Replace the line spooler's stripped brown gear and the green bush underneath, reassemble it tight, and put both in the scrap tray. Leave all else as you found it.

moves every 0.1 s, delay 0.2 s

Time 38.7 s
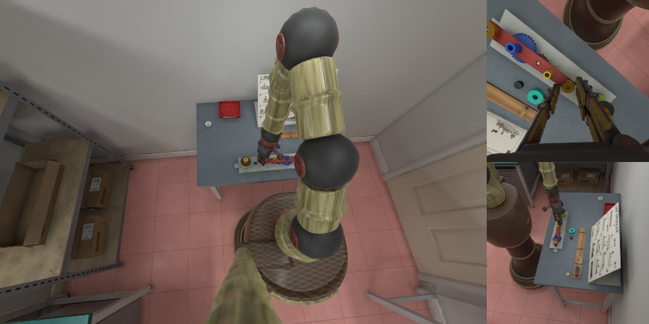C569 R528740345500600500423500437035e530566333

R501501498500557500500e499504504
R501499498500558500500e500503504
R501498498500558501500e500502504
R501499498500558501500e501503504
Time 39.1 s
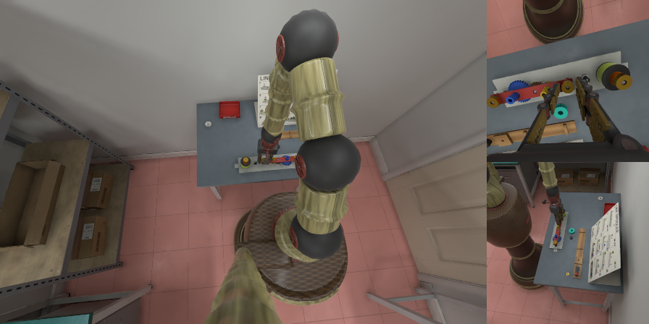C569 R528740346501600500402501519035e530567334

R501500497500557500500e500503504
R501499498500557500500e499503504
R501499498500558500500
R501499498500558500500e501503504
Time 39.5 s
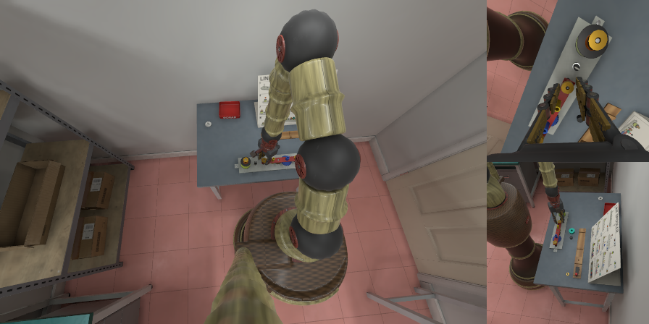C569 R528741346501600499452501588035e530567334

R501499498500557501500e501503502
R501499499501557501484e500502502
R501499499500558500500e500503503
R501499498500554500500e499503503
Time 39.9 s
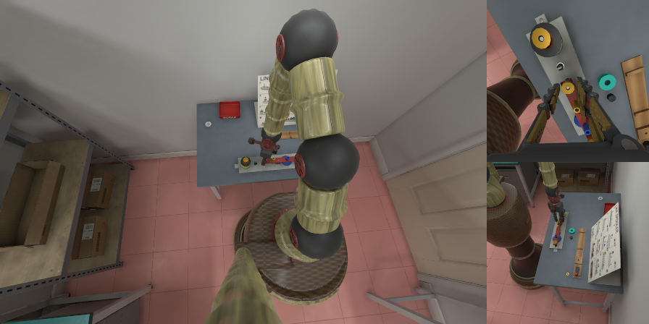C569 R528740345500600499536501593035e530567335

R501499499500532500500e500502503
R501500498500506500500e509510455
R501499499500476500500e499502504
R501496497499452501500e500499513
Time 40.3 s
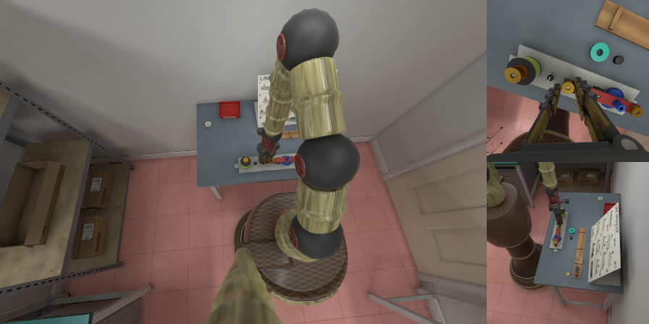C569 R528740345500600499589500546028e530567335

R501496499499435501500e499498512
R501498499500436500490e498501503
R501498499501440500500e499501502
R501498499501440500500e498501503
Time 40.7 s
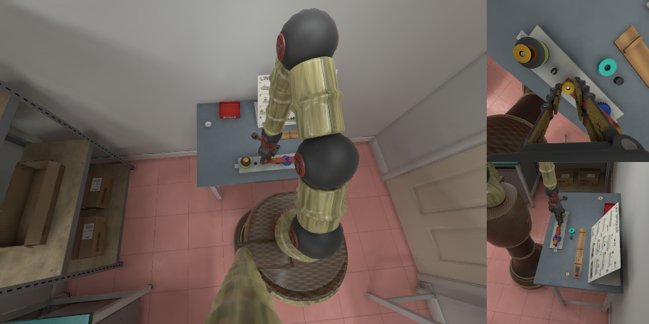C569 R528741345500600499551501586026e530567335

R501498499501441500500e498501502
R501498499501441500500e498500502
R501498499501442500500e498500503
R501498499501442500500e498500503
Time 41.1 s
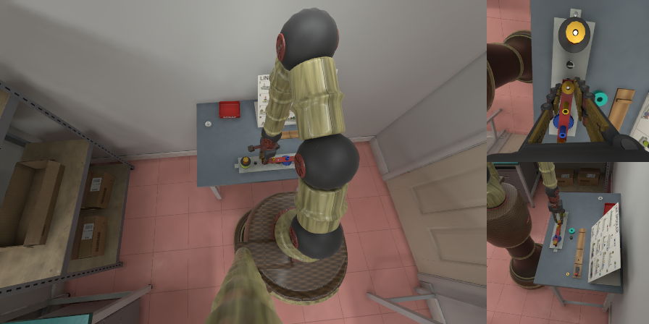C569 R529740345500600499465501594025e530567335

R500498499501442500500e498500503
R500498499501442500500e498500503
R500498499501442500500
R500498499500442500500e500501502
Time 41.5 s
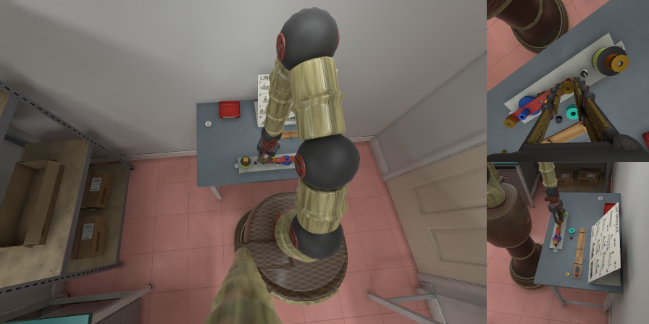C569 R529740345501600499406501533025e530566334

R500498499500442500500e500501504
R500498499500442500500e500501503
R500498499500442500500e500501502
R500498499500442500500e500501501
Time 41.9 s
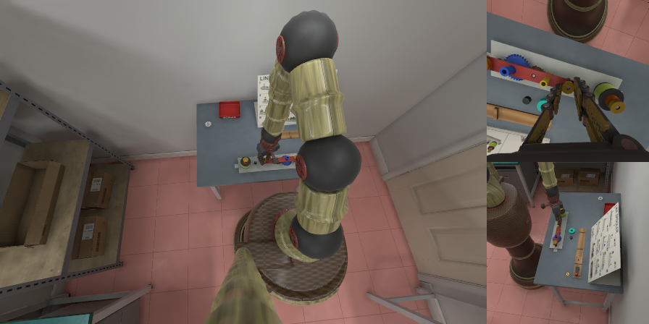C569 R528741346500600500414500449025e530568334

R501498498501442500500
R501498498501442500500
R501498498500443500500
R501498498500443500500
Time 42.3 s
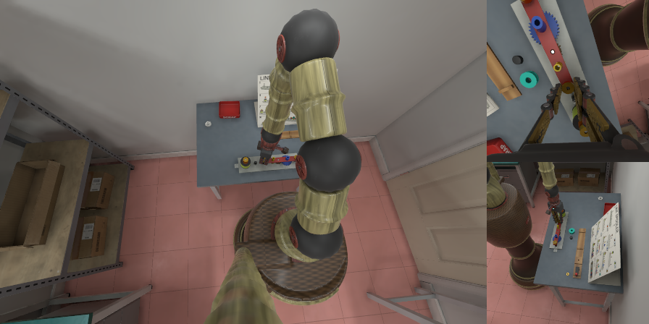C569 R528740346500600500485500401025e530567333

R501498498500442500500
R501498498500442500510
R501498498500442500509
R501498499500446500500
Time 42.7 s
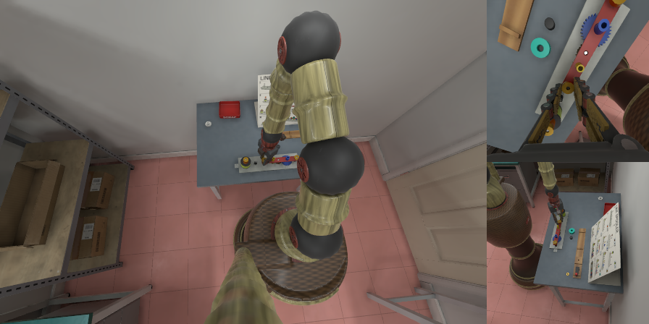C569 R528740346500600500566500425025e530567333

R501498499500467500500
R501498499500489500500e503504484
R501499498e503505484
Re503505484
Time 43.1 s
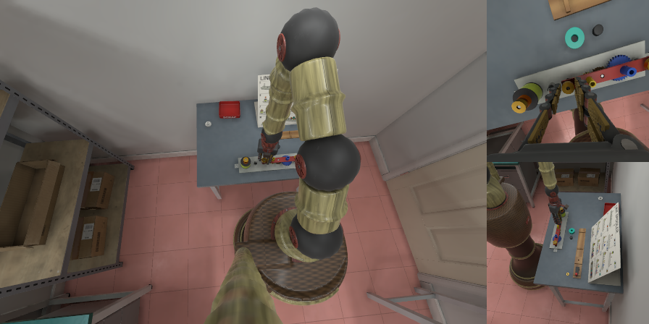C569 R528740346500600500599500487033e530566334

Re503505484
Re503505484
Re503505483
Re503504483
Re503504483
R501499498500500500500
hold
R501499499500503500500
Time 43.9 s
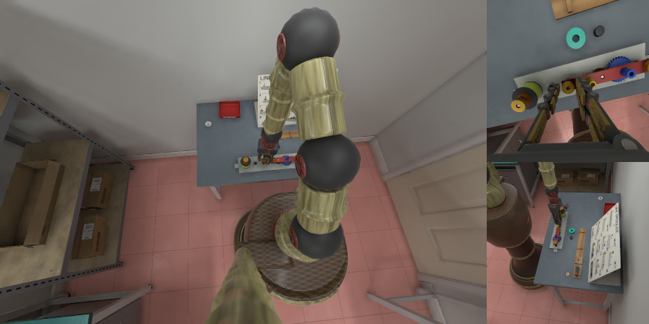C569 R528740346500600500599500488035e530566334

R501499499501519500500
R501499498501535500500
R502499498500544500500
R501499498500550500500
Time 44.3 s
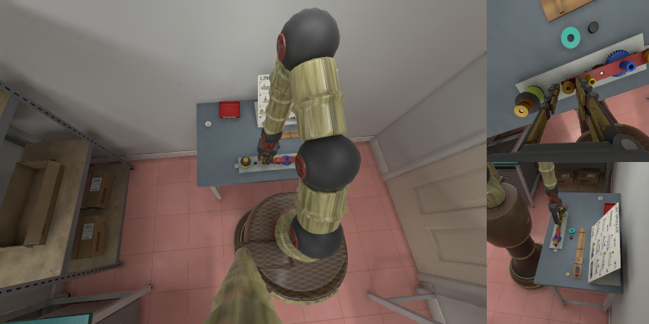C569 R528740346500600500595500469035e530566334

R501499499500556500500
R501499499500558500500
R501499499500558500500
R501499499500558500500
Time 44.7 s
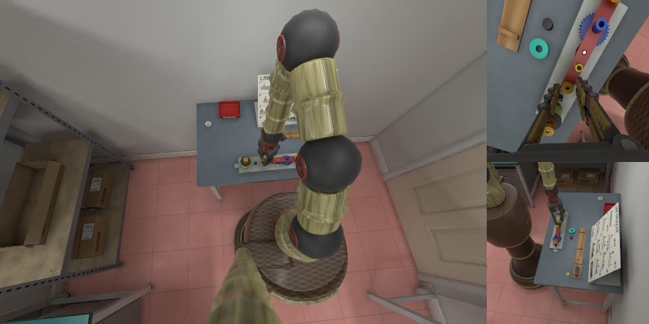C569 R528740346500600500545500411035e530567334

R501499499500558500500
R501499498500558500500
R501499498500557501500
R501499498500557501500e503503500
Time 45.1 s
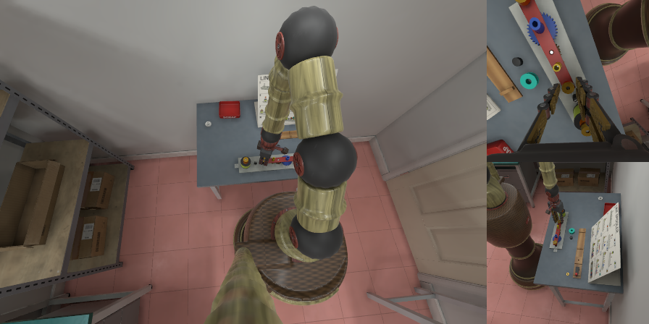C569 R528740346501600500460500408035e530566335

R502499498500558501500e501502503
R501499498500558500500e500503504
R501500499500558500500e500502503
R501500498500558500500e500502503
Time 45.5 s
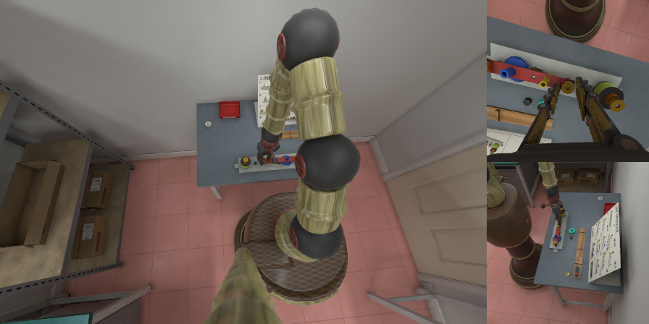C569 R529740346500600499404500472035e530567335

R501499498500558501500e500502503
R501498498500557501500e501502502
R501499498500557500500e500502502
R501500498500558500500e499502503
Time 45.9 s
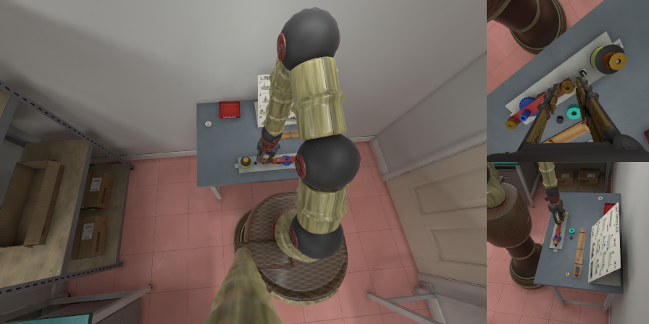C569 R528739346500600500417500556035e530566334

R501500498500558500500e499502503
R501499498500558501500e500502502
R501499498500558501500
R501499498500558500500
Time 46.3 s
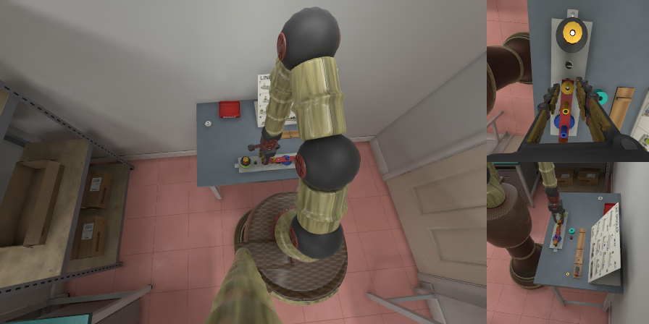C569 R528739346500600500490500599035e530566334

R501500498500558500484
R501499499501558500500
R501499498501548500500
R501499498500525500500
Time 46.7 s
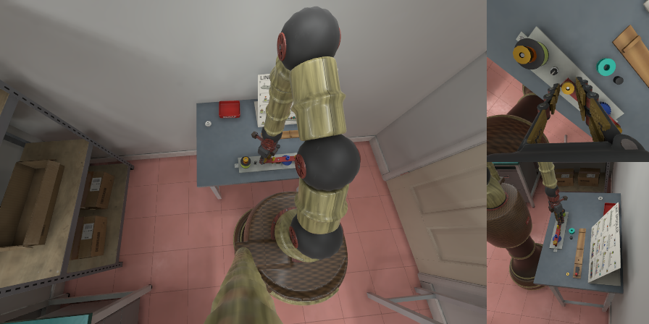C569 R528739345500600500570500571035e530566334

R501499498500497500500
R501499499500468500500
R501499499500448500500
R501499499500441500500
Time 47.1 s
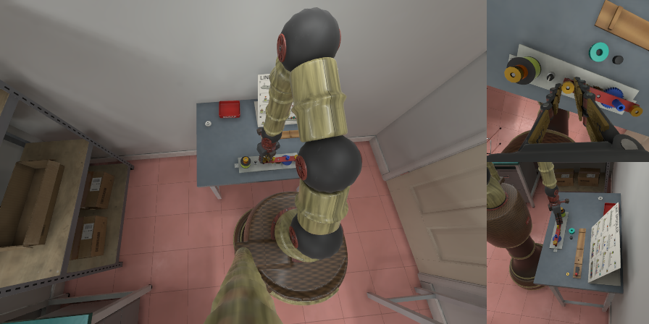C569 R528739345501600500584500554026e530566333

R501499499501442501490
R501499499500443501500e501503502
R501499499500443500500e499502504
R501499499500443500500e499502503
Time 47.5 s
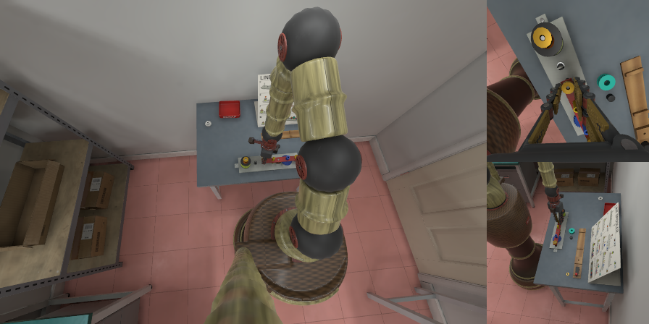C569 R529739346500600500515500599026e530566334

R501499499500443500500e499502503
R501499499500442500500e499503502
R501499499500442500500
R501499499500439500500
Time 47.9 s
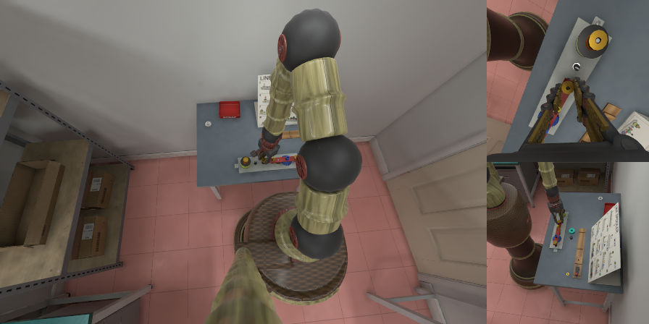C569 R528740346500600500435500576025e530567334

R501499499501440500500
R501499498501442500500
R501499498500442500500
R501499498500442500500
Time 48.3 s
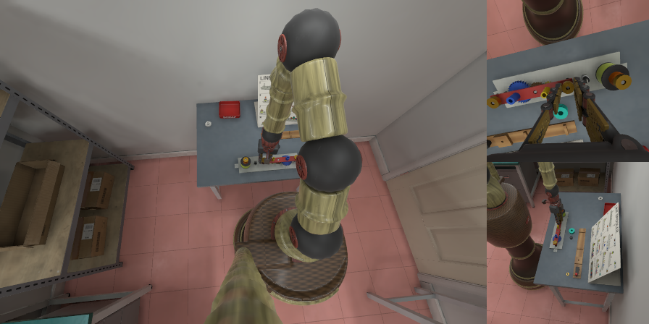C569 R528740346500600499400500497025e531566334

R501499498500442500500
R501499498500443500500
R501499498500443500500
R501499498500442500500
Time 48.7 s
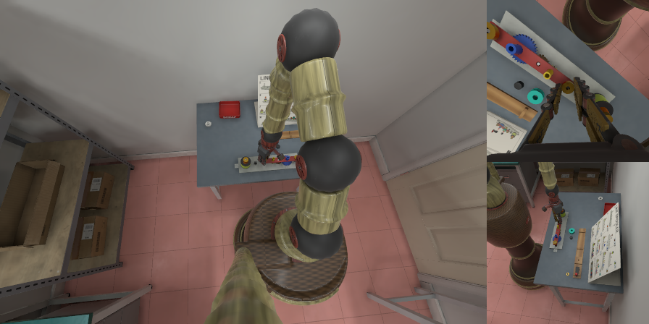C569 R528739346500600499438500422025e530566334

R501499498500442500500
R501499498500442500500
R501499498501442500500
R501499499501442500500e500503499
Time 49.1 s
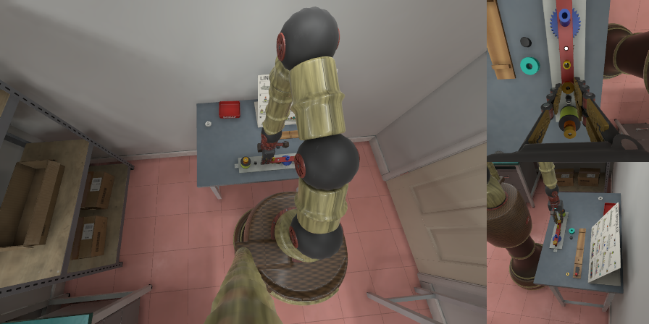C569 R528739346500600499520499402025e530566334

R501499499500443500510e500503502
R501499499500445500509e500503502
R501499499500450500500e500503501
R501499499500469500500e500503499
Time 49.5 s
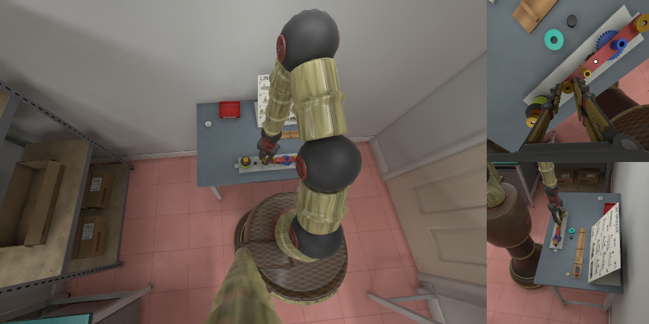C569 R528740346500600500588500452025e530567334

hold
hold
hold
R501499498500500500500
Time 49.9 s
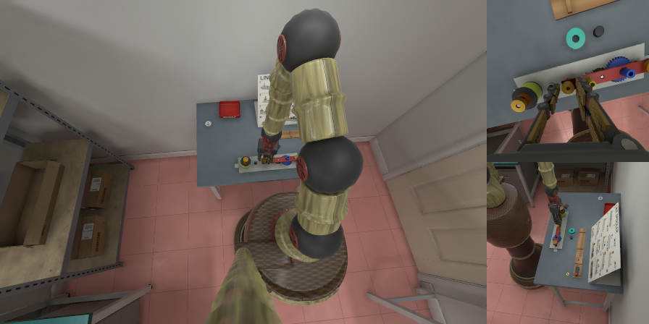C569 R528739346500600500599500488035e530566333

hold
hold
hold
R502500499500524501500
R502500499500548501500
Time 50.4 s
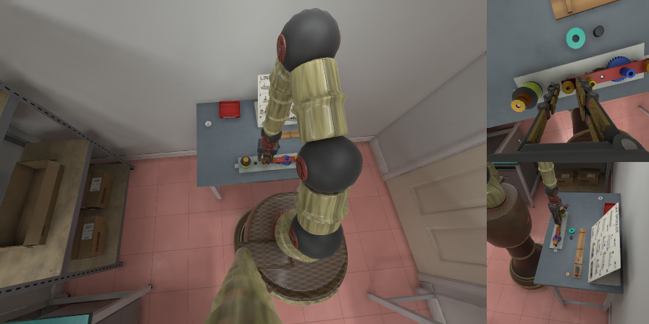C569 R528739346500600500599500488035e530566333

R502500498500557501500
R501499498501558500500
R501499498500558500500
R501498498500558500500
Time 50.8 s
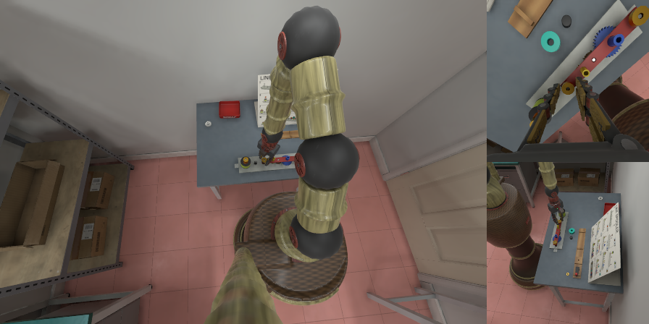C569 R529739345500600500570500428035e530566334

R501499498500558500500
R501499499500558500500
R501499499500558500500
R501498499500558500500
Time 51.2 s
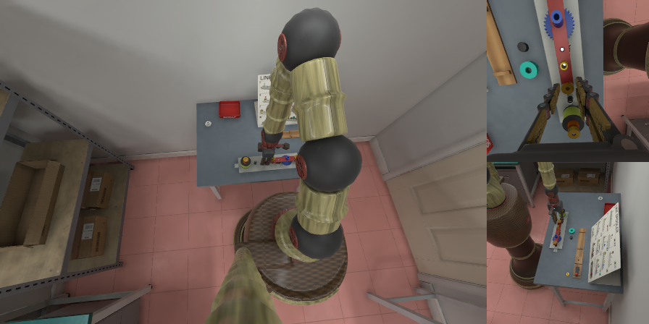C569 R529739346500600500489500401035e530566334

R501499498500558500500
R501499499500558500500
R501499498500557501500
R501499499500557501500e502503500
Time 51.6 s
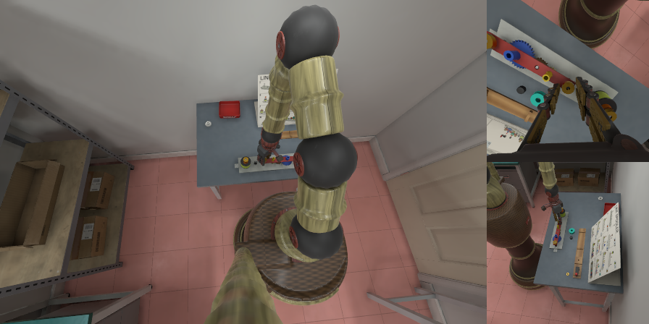C569 R529739346501600500416501445035e530566335

R501499498500558500500
R501500498500558500500e498502506
R501500498500558501500e500502503
R501499498500558501500e501501502
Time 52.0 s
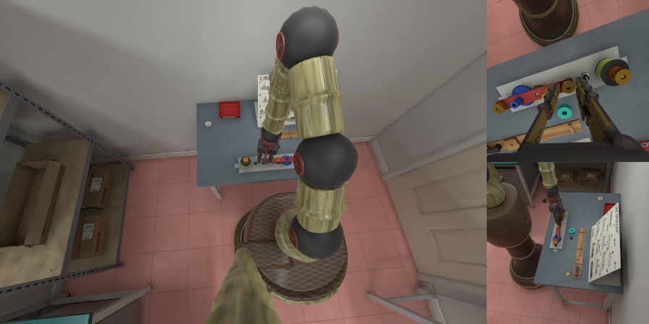C569 R528739346501600499404501529035e530566335

R501498498500558500500e500501503
R501499498500558500500e499502503
R501500498500557500500e500502502
R501500498500557500500e500503502
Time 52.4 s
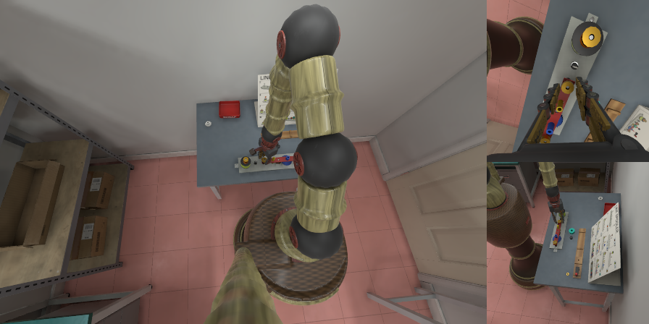C569 R529739346500600499462501592035e530566335

R501499498500558500500e500502502
R501499498500558501484e500502502
R501500498500558501500
R502500498500554500500
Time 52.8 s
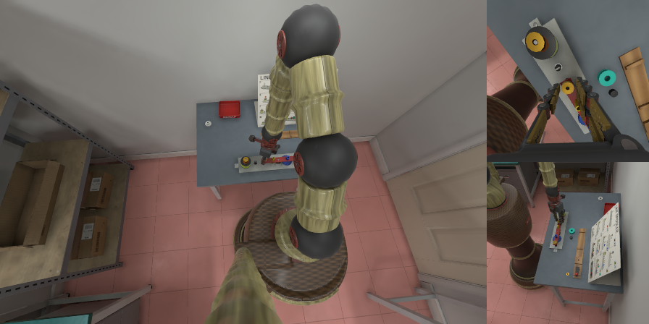C569 R529739346500600499546501589035e530565335

R502499498500532500500e505507469
R501499498501506500500e505507468
R501499497500477500500
R502499498499452499500e497502513
